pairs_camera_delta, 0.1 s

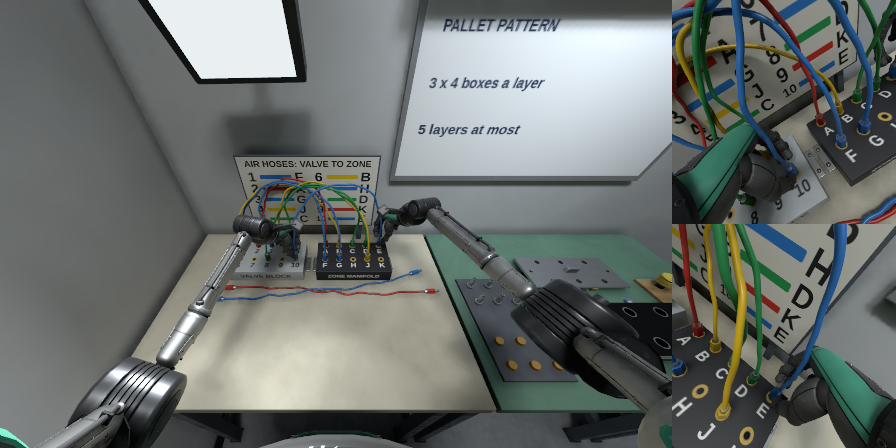R 152 45 761, -18 78 60, -22 -63 75, 19, tips 15 30 124, 24 64 125, 7 63 125, -10 40 66, -21 39 59. L -134 85 715, 19 76 63, -8 65 -76, 19, tips 15 -30 124, 24 -64 125, 6 -64 125, -10 -41 66, -21 -38 60. Base. Head 0 40. Camera 616, 0 -76 -65

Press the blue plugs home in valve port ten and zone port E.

R: position x=+0 y=+0 z=+0 rotation rx=+0.0 ry=-0.1 rz=+0.0 grip=-7 thumb thumb_x=+0 thumb_y=+5 thumb_z=+0 index index_x=+0 index_y=-3 index_z=+0 middle middle_x=+0 middle_y=-3 middle_z=+0 ring ring_x=+0 ring_y=+0 ring_z=+0 little little_x=+0 little_y=+0 little_z=+0 | L: position x=+0 y=+0 z=+0 rotation rx=-0.1 ry=+0.1 rz=+0.1 grip=-6 thumb thumb_x=+0 thumb_y=-4 thumb_z=+0 index index_x=+0 index_y=+3 index_z=+0 middle middle_x=+0 middle_y=+4 middle_z=+0 ring ring_x=+0 ring_y=+0 ring_z=+1 little little_x=-1 little_y=-1 little_z=-1 | base forward=+0 left=+0 turn_left=+0.0
